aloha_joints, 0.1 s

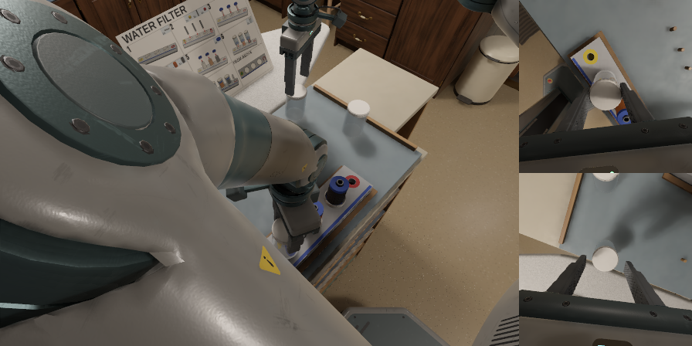R joints 101 31 -108 71 -77 82 -157, 739 -261 140, 0 0 -100, -24 97 0, 76. L joints 133 12 -139 126 -66 40 149, 460 83 140, 0 0 -100, 91 -42 0, 58. Torso joints 745. Base. Camera 304 285 738, 41 -37 -83, -70 -71 -3
[2.315, 0.207, -2.426, 2.195, -1.153, 0.699, 2.601, 0.46, 1.765, 0.547, -1.888, 1.235, -1.343, 1.423, -2.743, 0.60, 0.745, 0.000, 0.000, 0.000]

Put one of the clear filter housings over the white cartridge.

[2.327, 0.186, -2.454, 2.192, -1.132, 0.667, 2.728, 0.42, 1.765, 0.548, -1.888, 1.236, -1.343, 1.423, -2.743, 0.60, 0.745, 0.000, 0.000, 0.000]
